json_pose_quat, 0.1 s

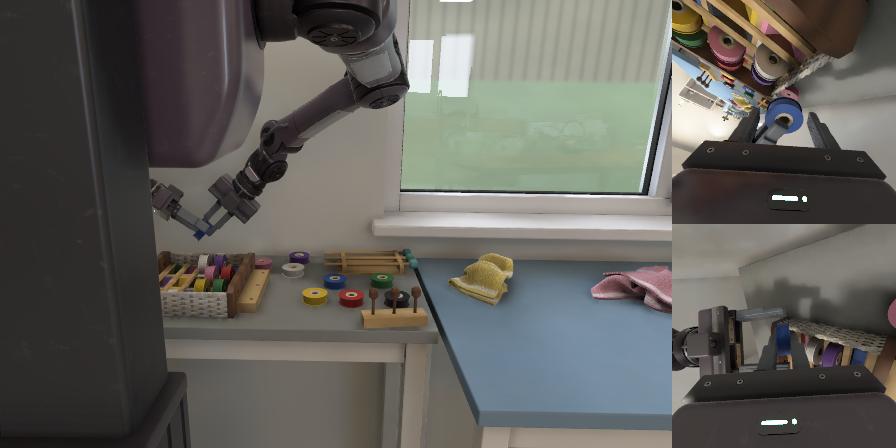R 569 67 113, 1 70 -71, -2 -71 -70, 17. L 570 81 108, 7 -80 -59, 87 34 -36, 68. Camera -468 -228 411, 96 0 -27, 0 -100 1
{"right": {"position": [0.569, 0.067, 0.113], "rotation": [0.380, -0.925, 0.009, -0.001], "gripper": 0.017}, "left": {"position": [0.570, 0.081, 0.108], "rotation": [0.256, 0.435, 0.778, -0.373], "gripper": 0.068}}

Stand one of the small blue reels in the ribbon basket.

{"right": {"rotation": [0.380, -0.925, 0.009, -0.002], "gripper": 0.000}, "left": {"position": [0.570, 0.094, 0.119], "rotation": [0.253, 0.450, 0.773, -0.369]}}
